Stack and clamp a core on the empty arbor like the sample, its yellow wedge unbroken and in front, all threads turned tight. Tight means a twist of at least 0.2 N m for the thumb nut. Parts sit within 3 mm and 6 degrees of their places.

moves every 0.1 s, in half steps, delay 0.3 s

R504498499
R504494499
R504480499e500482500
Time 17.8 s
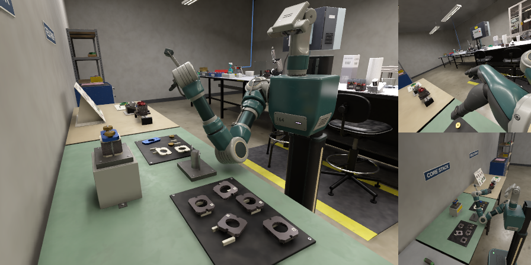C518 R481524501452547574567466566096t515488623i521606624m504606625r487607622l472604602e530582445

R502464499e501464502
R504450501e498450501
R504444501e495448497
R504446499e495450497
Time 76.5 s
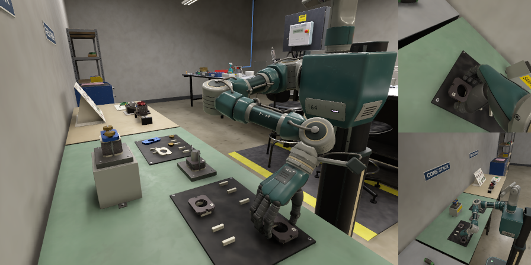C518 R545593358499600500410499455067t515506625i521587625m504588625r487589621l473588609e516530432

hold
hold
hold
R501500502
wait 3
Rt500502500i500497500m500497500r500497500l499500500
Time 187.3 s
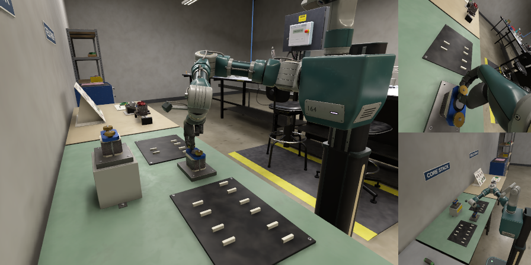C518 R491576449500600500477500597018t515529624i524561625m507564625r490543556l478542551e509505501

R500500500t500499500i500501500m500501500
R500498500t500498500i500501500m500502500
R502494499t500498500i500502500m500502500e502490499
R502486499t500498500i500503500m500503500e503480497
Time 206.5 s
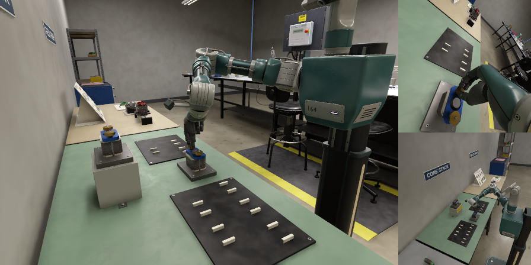C518 R492573449500600501476499597007t515536625i524558625m507559626r490540566l479539560e509502500

R501508498498496501500m499498500
R503502497498490501500
R504498499498462501500
R504496501496422499500i501503502m500498500e520494550
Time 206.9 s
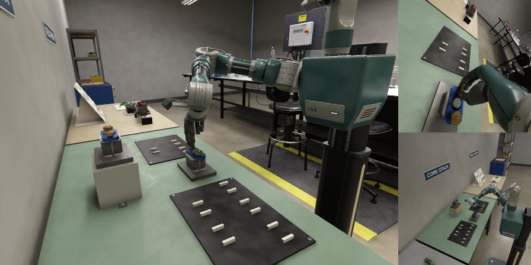C518 R492573449501600501476499597007t515536625i524558625m506558626r490540566l479539560e509502499

R505496503496392499500i501501501m501500500
R507496502498380501500i499496499e544500591
R506496500498378501500i499495498m500501500
R504498499498380499500e572546623
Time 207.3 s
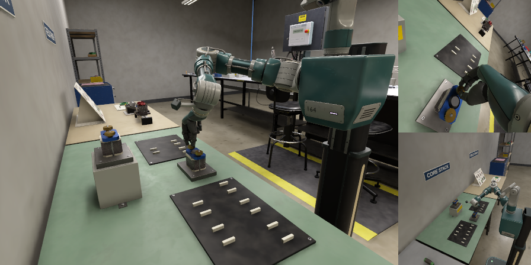C518 R492573449501600500434501575008t515536625i525562627m506556626r490540566l479539560e513501508

R502498501496384501500
R502500501496390501500
R504498499496396501500
R501496498496404501500
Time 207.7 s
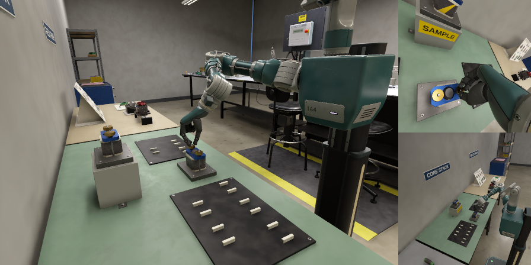C518 R492573449502600501400502502006t515536625i524557625m506557626r490540566l479539560e525508530

R500496500496410501500
R500498500496414501500
R500498500496416501500
R500498500496418499500
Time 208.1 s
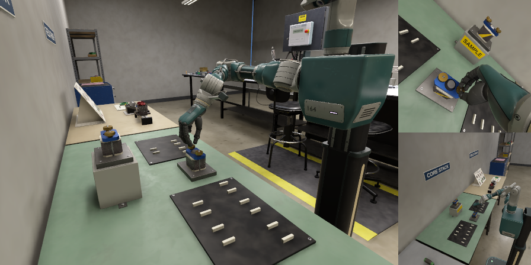C518 R492573450501600502422502437006t515536625i524557625m506557626r490540566l479539560e538515542

R500498500498418499500
R499498498498414501500
R499498498498410501500
R502500499498400499500
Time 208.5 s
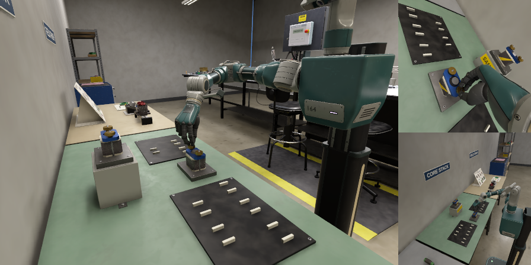C518 R492573450501600501470501405006t515536625i524557625m506557626r490540566l479539560e538516543

R501498498499388498500
R501498496498380501500
R501500496498380501500
R503500497499380498500e433490409
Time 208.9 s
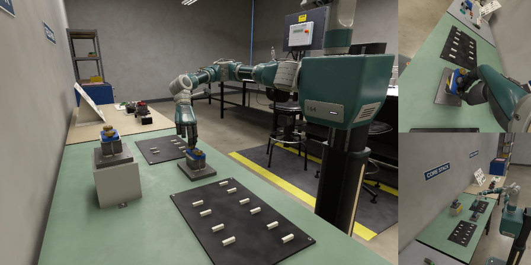C518 R492573450500600501538501408006t515536625i524557625m506557626r490540566l479539560e528513534

R504498499502380499500
R503498497502378499500e449482406
R504500499502382499500
R502504499502412499500e475488442
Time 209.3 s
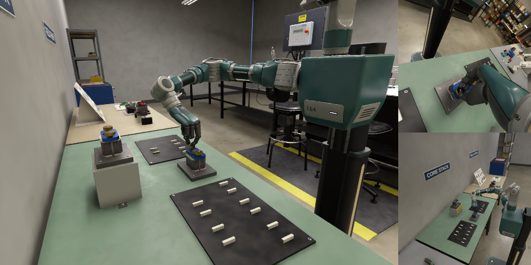C518 R491572449500600499595500468006t515536625i524557625m506557626r490540566l479539560e515511516

R502508501502448501500
R502510501502478501500
R502512501502500501500
R501514502501546502500
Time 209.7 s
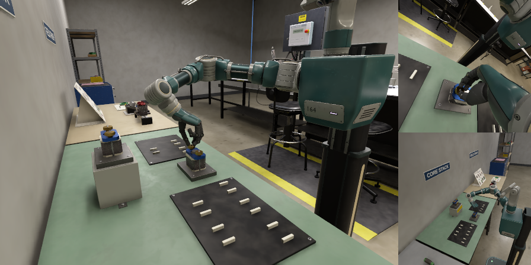C518 R492573449501600500596499530006t515536625i524557625m506557625r490540566l479539560e510509504

R499514502501592502500
R499514504501620502500i500502501m501502501
R501514504502626501500m501502501e548516588
R501514504502626501500e560508593
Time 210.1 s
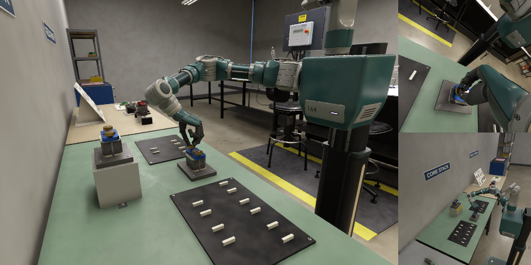C518 R492573449501600500600499503005t515536625i524556625m506556625r490540566l479539560e512510509

R501514504502626501500i500503501m500502501
R503514503503626503500
R503514503502624501500i500503501
R503514503502614501500i500504501m500502501
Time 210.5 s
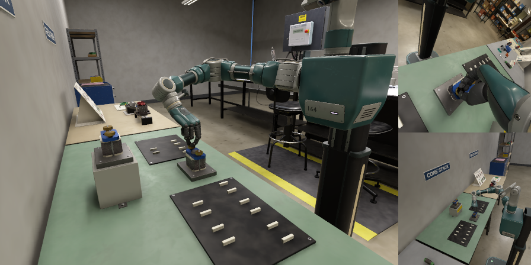C518 R492573449501600500567499425005t515536625i524556625m507557625r490540566l479539560e522512527

R503514503500600500500
R505514503500592500500
R504514501502588499500i500503502
R506514500502584499500
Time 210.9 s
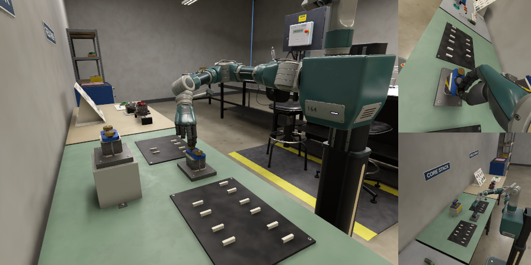C518 R492573450500600500494500400006t515536625i523557625m506558625r490540566l479539560e535516540

R506514500502584499500
R504514501504586499500i501504501m501501501
R504516499504586499500i501504501e476490482
R504516499502588499500e460484470
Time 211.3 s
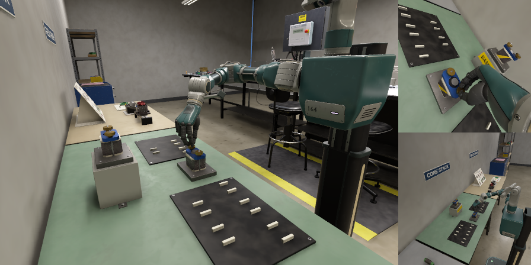C518 R492573449500600499439500421007t515536625i523557626m506559625r490540566l479539560e540518544

R506516498502598499500m500500501
R506516498504606499500
R503516497503614497500i501504501
R503516497501620498500e413480391
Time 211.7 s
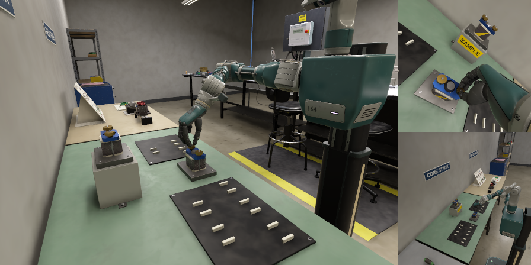C518 R492573449500600499404499472007t515536625i524557625m507558625r490540566l479539560e532514538

R504514499502624499500e423484389
R505514496504626499500e436486389
R505514496502626499500i501506502m499501501e454464395
R505514496502620499500e469456413
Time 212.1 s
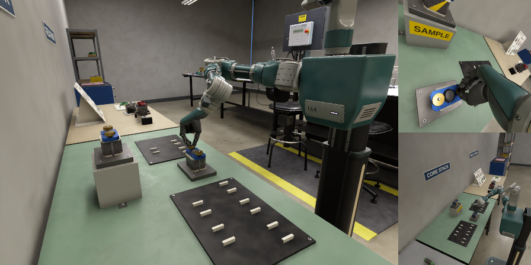C518 R492573449500600499414500551006t515536625i523556625m507557625r490540566l479539560e516510517

R504514499500582500500e485474446
R504514499500536500500
Rm500499501
hold
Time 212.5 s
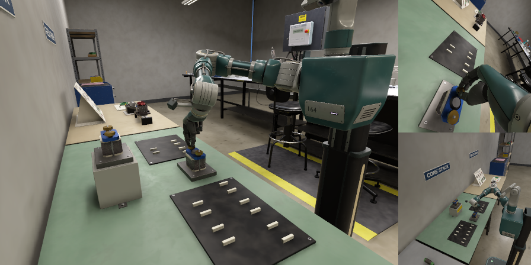C518 R492573448500600501474499596007t515536625i524558626m506559626r490540566l479539560e509503500

hold
hold
R504506499498496499500m501500500
R504500499498482499500
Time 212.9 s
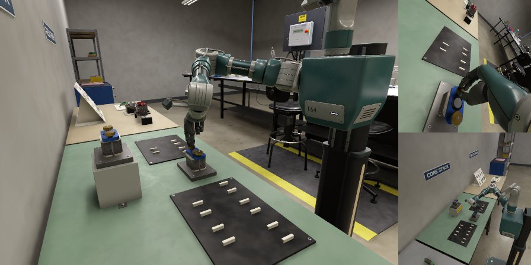C518 R492573449500600501477499597006t515536625i523557626m506557626r490540566l479539560e509502499

R504496501498444499500
R505496503498406501500e525492558
R507496502498386501500i500499500
R506496500498382501500i500496499
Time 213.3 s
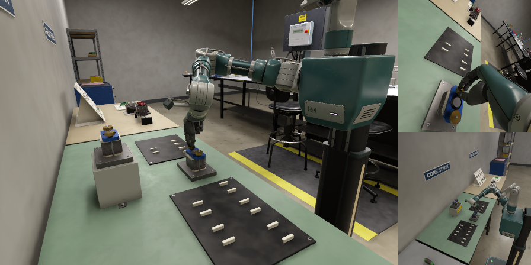C518 R492573448501600501460500592008t515536625i524561627m507557626r490540566l479539560e510502502

R504498501498380499500m499500500e564520609
R504500501498380499500i499497499
R504498499496386501500
R502498501496392501500
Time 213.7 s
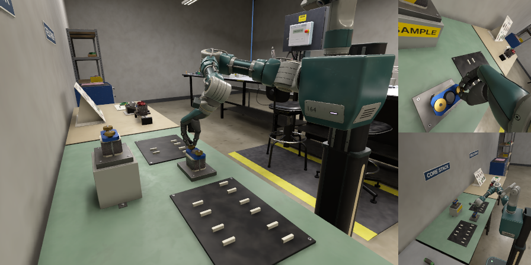C518 R492573449501600501406501534007t515536625i524558626m507557626r490540566l479539560e519503520

R502498499496400501500
R500498500496408501500
R499498498496412501500
R500498500496416501500
